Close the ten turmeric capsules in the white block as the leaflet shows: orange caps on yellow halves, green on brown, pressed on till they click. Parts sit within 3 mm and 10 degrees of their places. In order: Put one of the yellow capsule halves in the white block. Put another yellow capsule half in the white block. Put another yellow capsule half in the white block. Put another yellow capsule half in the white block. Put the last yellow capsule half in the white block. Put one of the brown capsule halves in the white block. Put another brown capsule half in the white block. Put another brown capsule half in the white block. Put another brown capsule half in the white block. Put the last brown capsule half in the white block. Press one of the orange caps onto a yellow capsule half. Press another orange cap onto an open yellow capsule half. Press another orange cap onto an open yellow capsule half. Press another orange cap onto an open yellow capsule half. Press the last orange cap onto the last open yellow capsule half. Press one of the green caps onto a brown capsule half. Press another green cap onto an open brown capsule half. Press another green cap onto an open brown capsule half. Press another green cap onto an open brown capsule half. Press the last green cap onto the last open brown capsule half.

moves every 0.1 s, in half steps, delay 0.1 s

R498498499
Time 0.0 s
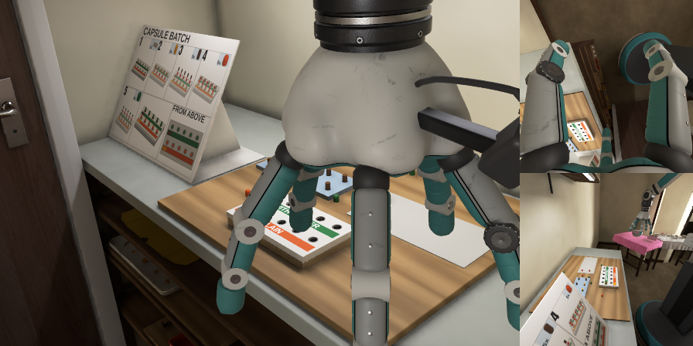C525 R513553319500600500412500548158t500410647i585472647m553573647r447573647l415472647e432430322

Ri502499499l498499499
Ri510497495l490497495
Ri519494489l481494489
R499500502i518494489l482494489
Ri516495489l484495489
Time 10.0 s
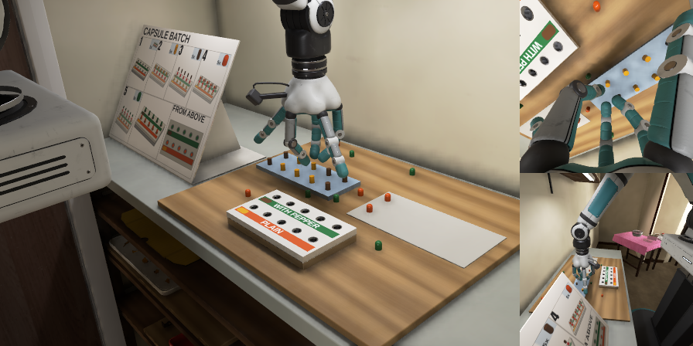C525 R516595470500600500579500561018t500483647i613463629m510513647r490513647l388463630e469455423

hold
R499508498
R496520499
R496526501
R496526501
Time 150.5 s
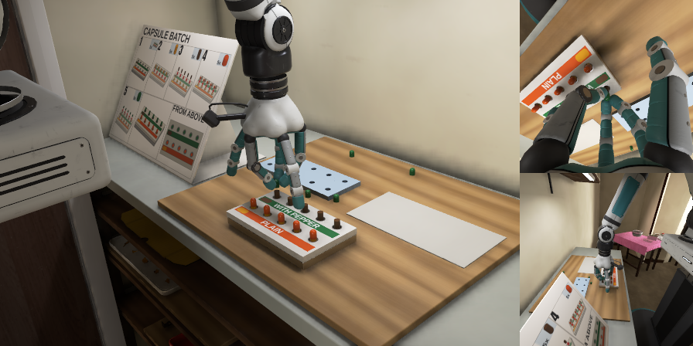C525 R499598450500600500579500562007t500489647i589471645m507510647r493509647l411471645e464446416

R499514498
R499508498
Rr506492494
R500500498
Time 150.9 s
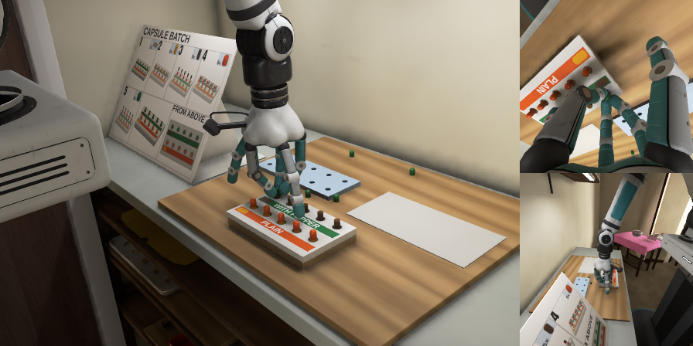C525 R499601450500600500579500562007t500489647i589471645m507510647r493509647l411471645e465447417

hold
hold
R499502498t500513493i501500499m494491494r506490494l498499499
R499506498t500520487i503499498m490485489r511484488l497499498
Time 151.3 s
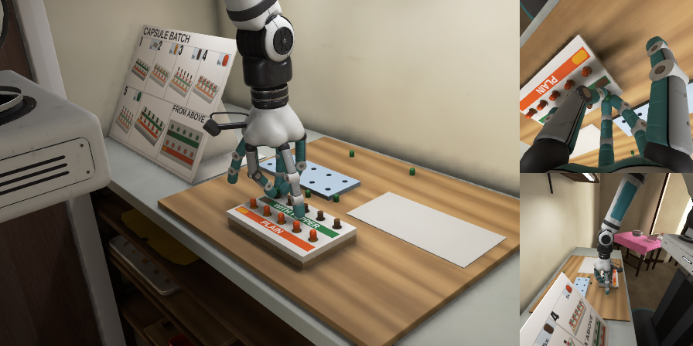C525 R499601451500600500579500562007t500489647i589471645m507510647r494509647l411471645e465448418

R501508496t500526481i503500499m486480484r514479483l498499499
R501510496i501500500
R499512498i499501501l501500501
R499514498i498501501m487481485l502501501
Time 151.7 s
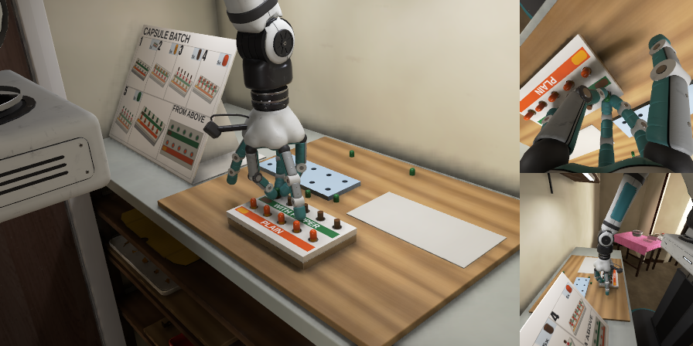C525 R499602450500600500579500562005t500490647i592470644m506509646r494509646l408470644e466448418

R499516498i498501501
R499518498
hold
hold
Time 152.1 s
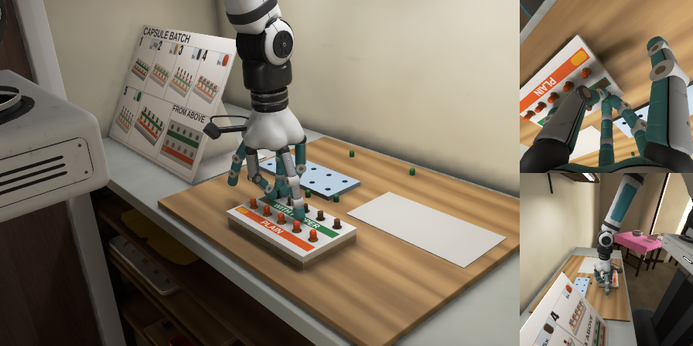C525 R499602450501600500579499562005t500490646i590471645m506509646r494509646l411471645e466449418

hold
R500510498t500514492m493490493r507489493
R500502498t500501500m500499500r500499500
R499498496t500499500m500501500r500501500
R499498496m500501500r500501500
R499496498t500500498m500501499r500501499
